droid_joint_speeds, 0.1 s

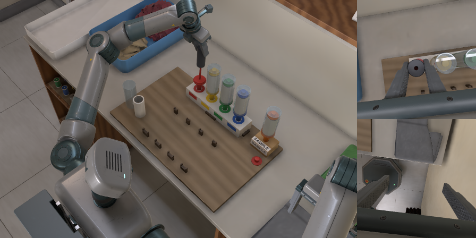R joints 5 133 23 92 -42 109 -162, 379 -468 478, 0 0 -100, 0 -100 0, 128. L joints 109 39 -84 76 -92 95 -143, 754 310 304, 34 0 -94, 0 -100 0, 34. Torso joints 583. Base. Camera -145 -535 1461, 41 45 -80, 74 -67 0

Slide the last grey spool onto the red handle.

[0.01, -0.01, -0.01, 0.02, -0.01, -0.01, 0.01, 0.00, -0.21, 0.12, -0.12, 0.28, -0.09, -0.28, 0.15, 0.76, 0.008, 0.000, 0.000, 0.00]
